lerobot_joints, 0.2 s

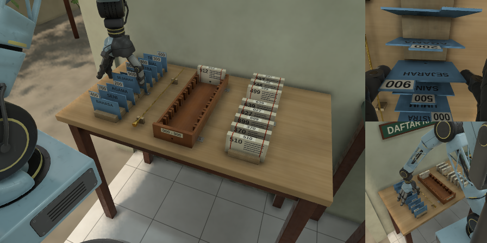R joints -5 34 21 113 -20 36 -58, 618 221 98, 0 0 -100, -13 99 0, 121, tips 0 -74 176, 30 106 172, 0 71 179, -30 106 170. Torso joints 496. Base. Camera -18 -456 613, 65 41 -64, 52 -85 -2
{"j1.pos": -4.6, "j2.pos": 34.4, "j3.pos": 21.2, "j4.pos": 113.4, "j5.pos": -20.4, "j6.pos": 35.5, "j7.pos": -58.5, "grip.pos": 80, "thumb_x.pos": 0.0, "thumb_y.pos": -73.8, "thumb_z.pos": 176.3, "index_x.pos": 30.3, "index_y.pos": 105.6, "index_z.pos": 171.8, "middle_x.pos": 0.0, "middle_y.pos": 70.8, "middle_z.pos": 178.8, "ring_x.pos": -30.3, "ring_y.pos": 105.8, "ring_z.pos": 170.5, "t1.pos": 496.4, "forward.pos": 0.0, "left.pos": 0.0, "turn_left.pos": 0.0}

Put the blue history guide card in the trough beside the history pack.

{"j1.pos": -2.2, "j2.pos": 30.3, "j3.pos": 23.6, "j4.pos": 112.2, "j5.pos": -17.8, "j6.pos": 40.9, "j7.pos": -61.1, "grip.pos": 70, "thumb_x.pos": 0.0, "thumb_y.pos": -70.8, "thumb_z.pos": 177.0, "index_x.pos": 30.3, "index_y.pos": 111.3, "index_z.pos": 168.3, "middle_x.pos": 0.0, "middle_y.pos": 63.0, "middle_z.pos": 179.7, "ring_x.pos": -30.3, "ring_y.pos": 100.8, "ring_z.pos": 173.1, "t1.pos": 496.5, "forward.pos": 0.1, "left.pos": 0.0, "turn_left.pos": 0.0}
